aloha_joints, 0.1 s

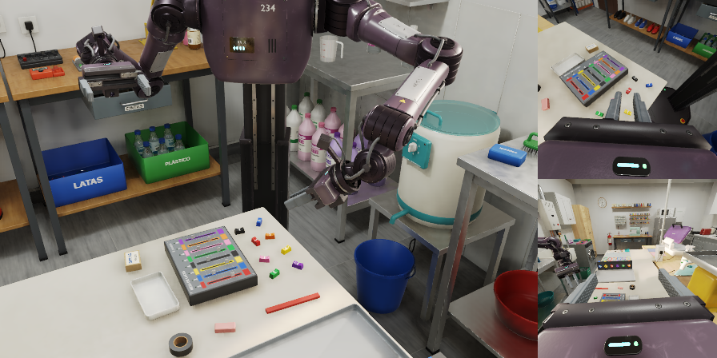R joints -28 25 49 143 -54 7 -125, 431 -258 360, 84 53 -7, 54 -84 7, 110. L joints 75 46 -87 77 -66 42 -167, 498 123 148, -24 -76 -61, -94 33 -5, 20. Torso joints 859. Camera 1438 161 752, -86 -8 -50, -10 100 0
[1.303, 0.806, -1.514, 1.344, -1.158, 0.742, -2.914, 0.19, -0.491, 0.439, 0.852, 2.494, -0.950, 0.117, -2.184, 1.00, 0.859]

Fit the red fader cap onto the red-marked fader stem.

[1.380, 0.653, -1.685, 1.288, -1.112, 0.705, -2.918, 0.19, -0.492, 0.439, 0.854, 2.494, -0.951, 0.119, -2.184, 1.00, 0.859]
